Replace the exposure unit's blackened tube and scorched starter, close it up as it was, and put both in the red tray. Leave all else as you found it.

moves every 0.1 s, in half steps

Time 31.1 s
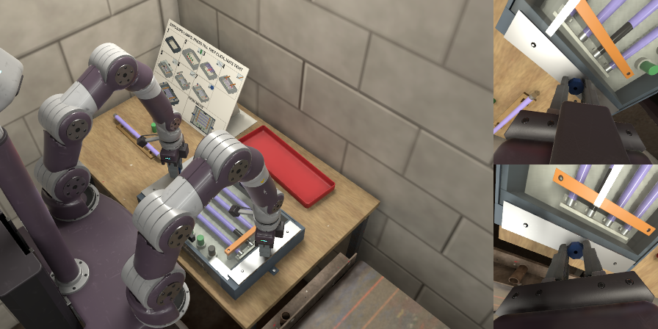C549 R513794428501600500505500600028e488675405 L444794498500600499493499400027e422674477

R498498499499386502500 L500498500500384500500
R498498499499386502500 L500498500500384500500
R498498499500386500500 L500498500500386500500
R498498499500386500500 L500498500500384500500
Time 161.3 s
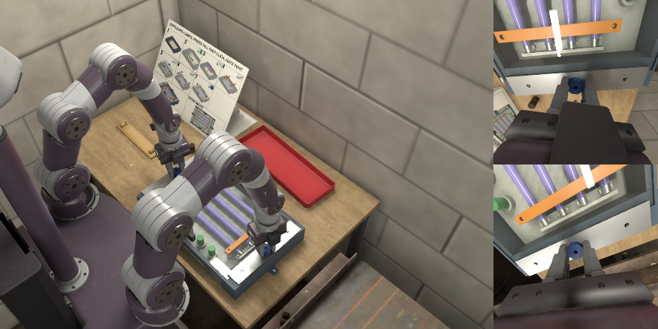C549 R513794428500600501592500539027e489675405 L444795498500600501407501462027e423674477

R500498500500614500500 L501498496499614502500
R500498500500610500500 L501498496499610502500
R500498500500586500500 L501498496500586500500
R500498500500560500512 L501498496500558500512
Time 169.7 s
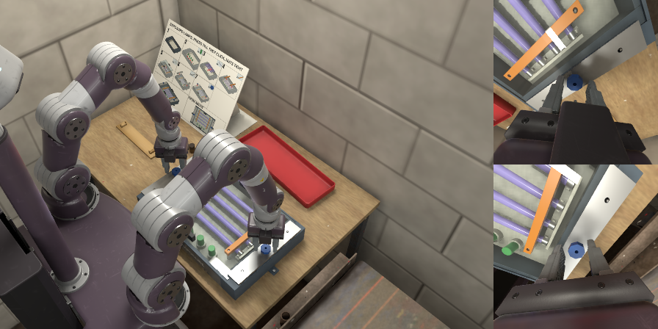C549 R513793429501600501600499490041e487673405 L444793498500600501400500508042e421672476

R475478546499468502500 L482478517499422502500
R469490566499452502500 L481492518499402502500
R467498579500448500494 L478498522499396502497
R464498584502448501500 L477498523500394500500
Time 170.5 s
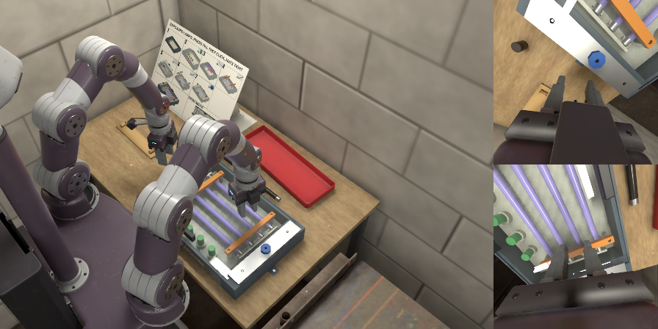C549 R499789459500600500584500554029e478678420 L435789509500600500478500403039e414671480

R471498562502460501500 L477498521500410500500
R482500538502476501500 L486498515502438501500
R492498516502490501500 L495498504502472501500
L499498497
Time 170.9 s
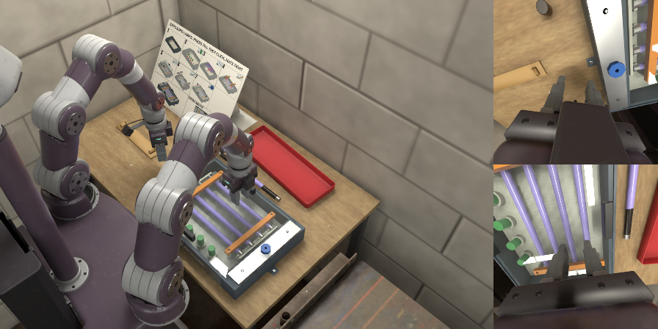C549 R495789469500600500572500569029e475680425 L432789512500600500523500403039e412672482

hold
hold
hold
B501500500
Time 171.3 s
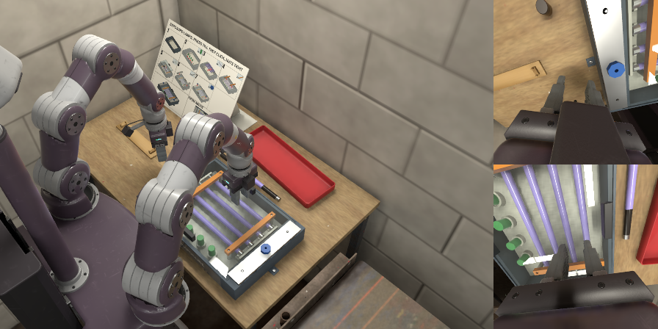C549 R495789469500600500572500570029e476680425 L432789512500600500523500403039e413672482

R499500497 B509501500
B523503500
B538504500
B548505500
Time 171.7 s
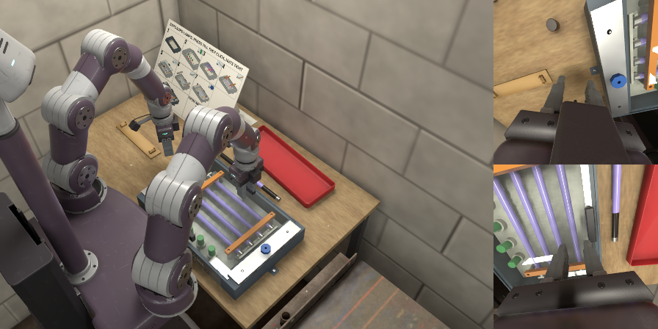C549 R501788476500600501572499570029e481680431 L438788520500600500523500403039e418672488

B553506500
B553506500
B547505500
B535504500
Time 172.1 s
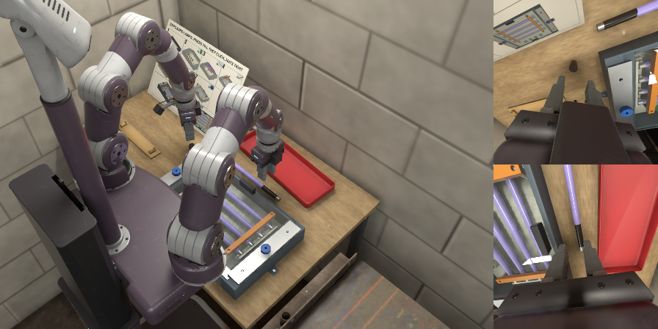C549 R516790494499600500572500569029e495680448 L453789537500600500523500403039e432672505

B521503500
hold
hold
hold
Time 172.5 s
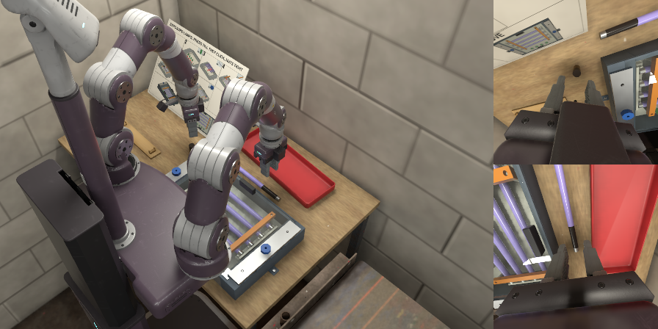C549 R517789495500600500572500570029e498680451 L454789539500600500523500403039e435671509

hold
hold
hold
hold
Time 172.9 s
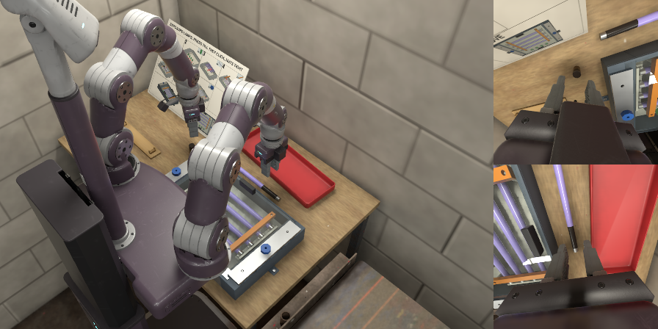C549 R518789496500600500572500570029e498680452 L455789539500600500523500403039e435672509

hold
R488516492 L489514491
R479540491 L483534486
R483564493 L486554488
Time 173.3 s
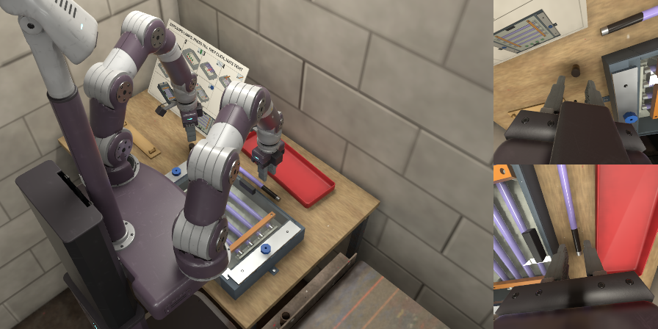C549 R515795495500600500572500570029e498682453 L452794538500600500523500403039e436674510

R494572498 L494562494501500498500
R499570497503500499500 L499562497
R501562496 L499550497
R501544496 L499534497
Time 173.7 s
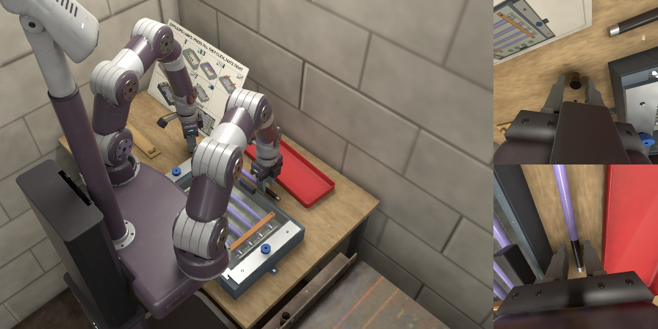C549 R515808495500600501572500570029e500692458 L452805538500600500523500403039e439682516

R499528497 L499522494
R500514500 L499512497
R499506497 L499506497
R499500497
